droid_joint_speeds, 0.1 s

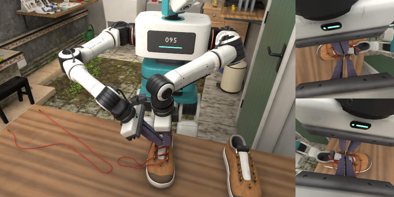R joints 83 29 -88 77 -59 69 -45, 495 -6 110, -19 62 -76, 97 0 -24, 4. L joints 103 -3 -113 51 -60 95 138, 499 26 123, -24 13 -96, -97 -1 24, 14. Torso joints 319. Base. Camera 1118 31 695, -83 -11 -54, -14 99 1

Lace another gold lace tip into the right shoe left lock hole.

[0.00, -0.01, 0.00, 0.00, 0.00, 0.00, 0.00, 1.00, 0.00, 0.01, 0.00, 0.01, 0.00, 0.00, 0.00, 0.85, 0.000, 0.000, 0.000, 0.00]
